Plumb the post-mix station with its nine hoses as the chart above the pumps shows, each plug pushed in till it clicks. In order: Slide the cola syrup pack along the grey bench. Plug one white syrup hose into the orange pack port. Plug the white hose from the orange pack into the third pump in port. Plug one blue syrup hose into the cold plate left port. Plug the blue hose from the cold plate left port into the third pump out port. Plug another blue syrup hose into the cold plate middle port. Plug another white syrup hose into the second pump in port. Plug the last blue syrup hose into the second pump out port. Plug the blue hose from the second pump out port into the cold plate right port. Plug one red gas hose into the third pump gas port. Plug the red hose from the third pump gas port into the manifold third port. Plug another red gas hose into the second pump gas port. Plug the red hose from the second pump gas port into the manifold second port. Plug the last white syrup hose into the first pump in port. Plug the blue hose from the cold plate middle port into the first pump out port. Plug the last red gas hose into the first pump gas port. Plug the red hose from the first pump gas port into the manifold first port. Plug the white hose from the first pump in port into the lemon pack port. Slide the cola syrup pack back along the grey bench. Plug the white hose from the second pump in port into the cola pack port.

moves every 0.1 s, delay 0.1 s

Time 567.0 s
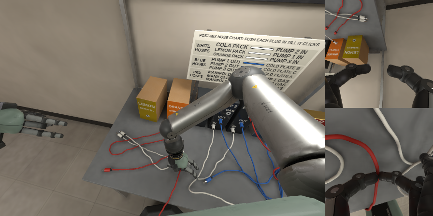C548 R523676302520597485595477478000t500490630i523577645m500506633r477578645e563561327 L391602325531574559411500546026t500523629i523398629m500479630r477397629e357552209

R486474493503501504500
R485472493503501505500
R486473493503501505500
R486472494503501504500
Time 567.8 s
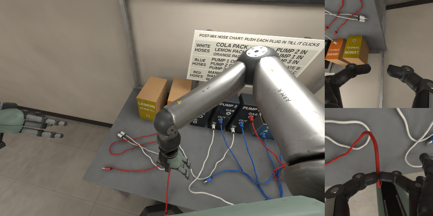C548 R510653297507600494596492474000t500490630i523577645m500506633r477578645e564547327 L391602325531574559411500546026t500523629i523398629m500479630r477397629e357552209

R486472496502502505500e497479497
R486471496502502505500
R486472496503503505500
R485472497503503505500
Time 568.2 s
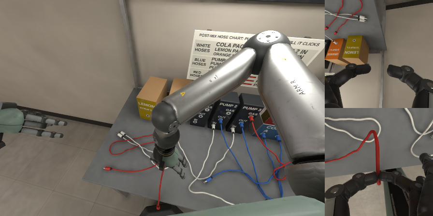C548 R503640296499600498595500470000t500490630i523577645m500506633r477578645e563538326 L391602325531574559411500546026t500523629i523398629m500479630r477397629e357552209

R485472497503503505500
R486471497502502505500
R487472497502502505500
R486472498503503506500
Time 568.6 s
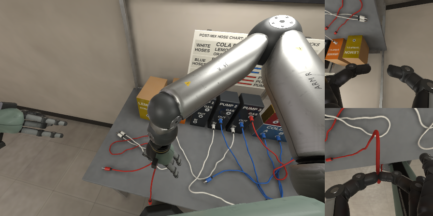C548 R496628295492600502594508467000t500490630i523577645m500506633r477578645e562531325 L391602325531574559411500546026t500523629i523398629m500479630r477397629e357552209

R486472497503503506500
R485472497503504505500
R484472498503505504500
R484472499503507504500e492479492
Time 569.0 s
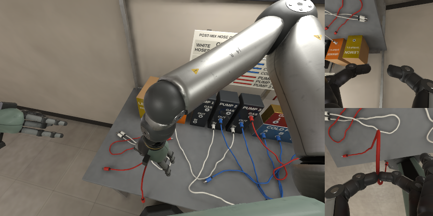C548 R489616294485599507591517462000t500490630i523577645m500506633r477578645e561523322 L391602325531574559411500546026t500523629i523398629m500479630r477397629e357552209

R484473500504508505500e491477490
R483473501504509505500e490469485
R483474502504510504500e487469483
R483474502504512503500e485476485
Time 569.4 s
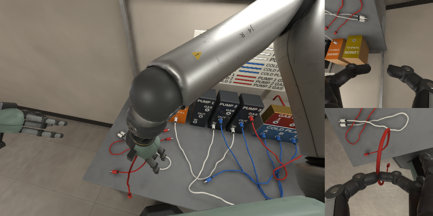C548 R481605295480597515584525452000t500490630i523577645m500506633r477578645e557512318 L391602325531574559411500546026t500523629i523398629m500479630r477397629e357552209

R483474502503514503500e484480486
R484477504502516503500e485475481
R486479505502518503500e486475480
R491484505501519503500e488485486
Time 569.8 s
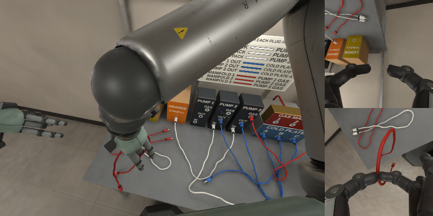C548 R474594297480595523570530436000t500490630i523577645m500506633r477578645e551501310 L391602325531574559411500546026t500523629i523398629m500479630r477397629e357552209

R494488505499518502500e490494493
R497493506497518502500e492495494
R499496506496519501500e494490491
R501497506496518501500e495492492
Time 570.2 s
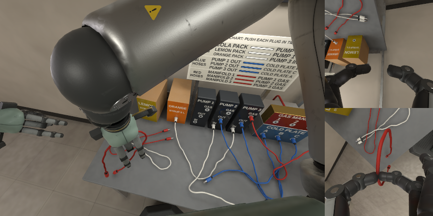C548 R471590300485595526549530418000t500490630i523577645m500506633r477578645e547496306 L391602325531574559411500546026t500523629i523398629m500479630r477397629e357552209

R501498505496518501500
R502498505496518501500
R502498505496518501500
R502498505496516501500
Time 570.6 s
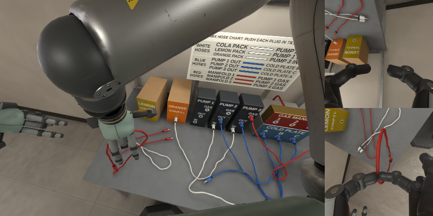C548 R471589302491597523524524406000t500490630i523577645m500506633r477578645e545495304 L391602325531574559411500546026t500523629i523398629m500479630r477397629e357552209

R501499504497513501500
R501499501499508501500
hold
R502499499500500500500
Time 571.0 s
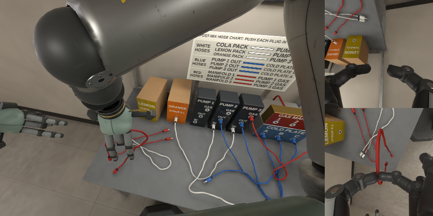C548 R471589304493598521509521403000t500490630i523577645m500506633r477578645e544496305 L391602325531574559411500546026t500523629i523398629m500479630r477397629e357552209

R502499499
hold
hold
hold
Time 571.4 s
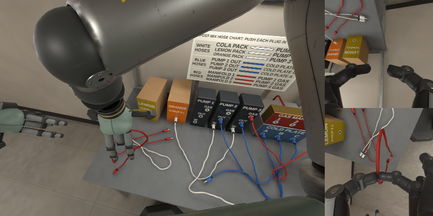C548 R471589304493598520509521403000t500490630i523577645m500506633r477578645e544496305 L391602325531574559411500546026t500523629i523398629m500479630r477397629e357552209

hold
hold
hold
hold
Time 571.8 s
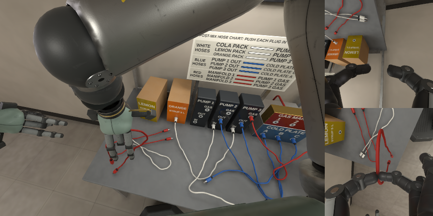C548 R471589304493598520509521403000t500490630i523577645m500506633r477578645e544496305 L391602325531574559411500546026t500523629i523398629m500479630r477397629e357552209

hold
hold
hold
hold
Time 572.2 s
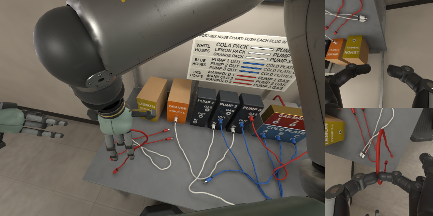C548 R471589304493598520509521403000t500490630i523577645m500506633r477578645e544496305 L391602325531574559411500546026t500523629i523398629m500479630r477397629e357552209

hold
hold
hold
hold
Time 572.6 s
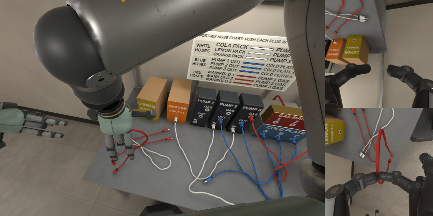C548 R471589304493598520509521403000t500490630i523577645m500506633r477578645e544496305 L391602325531574559411500546026t500523629i523398629m500479630r477397629e357552209

hold
hold
hold
hold
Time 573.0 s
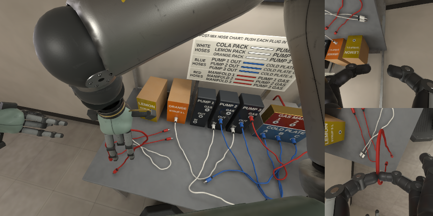C548 R471589304493598520509521403000t500490630i523577645m500506633r477578645e544496305 L391602325531574559411500546026t500523629i523398629m500479630r477397629e357552209

hold
hold
hold
hold
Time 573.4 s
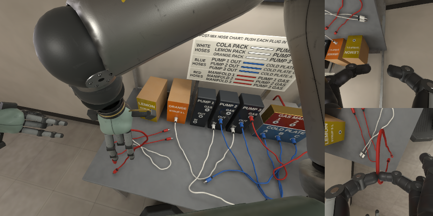C548 R471589304493598520509521403000t500490630i523577645m500506633r477578645e544496305 L391602325531574559411500546026t500523629i523398629m500479630r477397629e357552209

hold
hold
hold
hold
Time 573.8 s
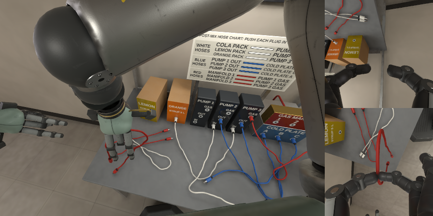C548 R471589304493598520509521403000t500490630i523577645m500506633r477578645e544496305 L391602325531574559411500546026t500523629i523398629m500479630r477397629e357552209

hold
hold
hold
hold
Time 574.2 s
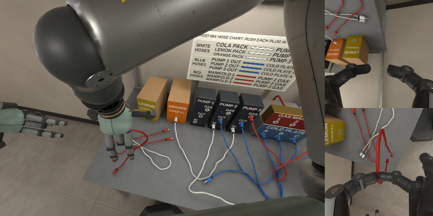C548 R471589304493598520509521403000t500490630i523577645m500506633r477578645e544496305 L391602325531574559411500546026t500523629i523398629m500479630r477397629e357552209

hold
hold
hold
hold
